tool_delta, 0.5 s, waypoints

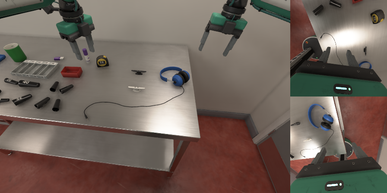R 272 299 517, -14 99 -7, 97 12 -21, 88. L -231 298 497, 0 100 0, 49 0 87, 55. Camera 1399, 0 74 67, 100 0 0

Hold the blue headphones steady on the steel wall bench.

R540486528513493518500 L494469540500500397500
